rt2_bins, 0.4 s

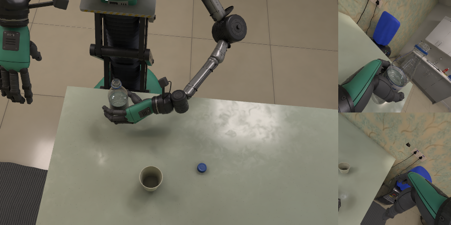R 561 -111 400, 0 0 -100, 100 0 0, 96, tips 15 -12 123, 21 106 124, 4 106 125, -13 107 122, -28 104 102. L 435 41 80, -49 -80 -33, -85 53 -1, 68, tips 15 -6 125, 21 -89 125, 4 -90 125, -12 -91 122, -28 -93 108. Camera 982 195 1122, -45 3 -89, -7 100 6

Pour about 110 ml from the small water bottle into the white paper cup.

0 128 128 128 128 128 128 0 128 128 128 128 128 128 128 128 128 128 128 128 128 128 128 125 123 126 128 128 128 67 128 131 128 128 128 128 128 128 128 128 128 128 128 128 128
